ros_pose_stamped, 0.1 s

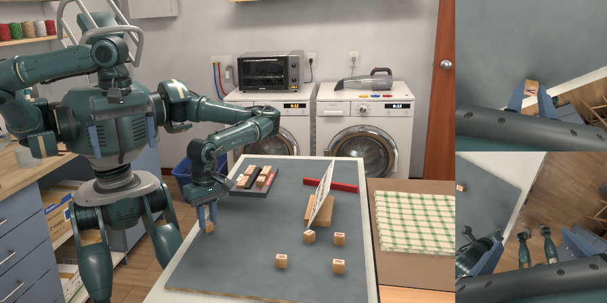R 478 -44 1174, 0 0 -100, 0 -100 0, 110. L 416 157 897, -1 0 -100, 19 -98 0, 25. Base. Camera 1383 -195 1456, -86 38 -33, 42 90 -7
right_pose: {position: {x: 0.4785, y: -0.0439, z: 1.1745}, orientation: {x: -1.000, y: 0.000, z: 0.000, w: 0.000}}
right_gripper: {position: 0.1100}
left_pose: {position: {x: 0.4161, y: 0.1575, z: 0.8970}, orientation: {x: -0.995, y: -0.095, z: 0.007, w: 0.000}}
left_gripper: {position: 0.0250}
base: {forward: 0.0000, left: 0.0000, turn_left: 0.000}

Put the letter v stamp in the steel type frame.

left_pose: {position: {x: 0.4161, y: 0.1575, z: 0.9100}, orientation: {x: -0.995, y: -0.095, z: 0.007, w: 0.000}}
left_gripper: {position: 0.0180}
